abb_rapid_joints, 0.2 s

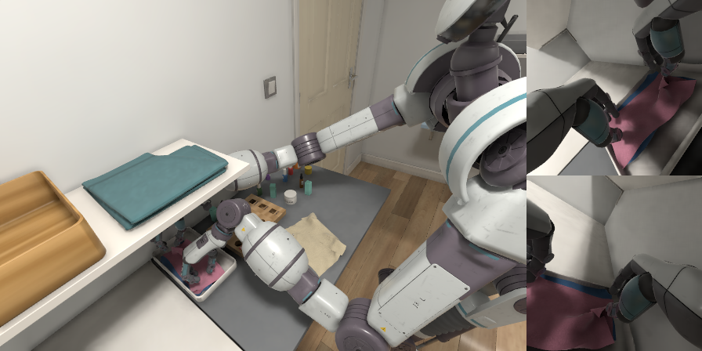R joints 77 10 -58 61 56 -43 -10, 906 139 70, 15 16 -98, 67 71 22, 21, tips 22 38 153, 30 79 154, 5 79 154. L joints 42 12 -22 103 -21 -97 59, 741 211 56, 8 8 -99, -71 -70 -12, 24, tips 21 -36 154, 30 -80 155, 6 -81 154. Torso joints 484. Base. Camera 352 606 755, 28 -78 -57, -96 -27 -9
T_ROB_R: MoveAbsJ [77.2,9.6,-57.7,61.1,55.5,-42.8,-9.5], vmax, fine, tool0;
T_ROB_R: g_MoveTo 20.9;
T_ROB_R: Set_thumb [21.7,37.7,152.7];
T_ROB_R: Set_index [29.9,78.8,154.3];
T_ROB_R: Set_middle [5.5,79.1,154.5];
T_ROB_L: MoveAbsJ [42.5,11.9,-21.6,102.6,-21.2,-96.6,58.6], vmax, fine, tool0;
T_ROB_L: g_MoveTo 24.3;
T_ROB_L: Set_thumb [21.2,-35.7,153.6];
T_ROB_L: Set_index [30.5,-80.1,154.8];
T_ROB_L: Set_middle [6.1,-80.7,154.3];
Set_torso [483.6];
Set_base [0.0,0.0,0.0];

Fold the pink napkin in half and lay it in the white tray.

T_ROB_R: MoveAbsJ [78.2,8.5,-58.6,58.7,55.7,-45.6,-9.5], vmax, fine, tool0;
T_ROB_R: g_MoveTo 22.9;
T_ROB_R: Set_thumb [21.6,35.9,152.9];
T_ROB_R: Set_index [29.9,80.0,154.7];
T_ROB_R: Set_middle [5.5,80.4,154.7];
T_ROB_L: MoveAbsJ [42.5,11.6,-20.7,101.8,-19.7,-96.5,58.2], vmax, fine, tool0;
T_ROB_L: g_MoveTo 24.4;
T_ROB_L: Set_thumb [21.0,-35.6,153.0];
T_ROB_L: Set_index [29.4,-80.1,154.8];
T_ROB_L: Set_middle [6.1,-80.9,154.4];
Set_base [-0.2,0.0,0.0];
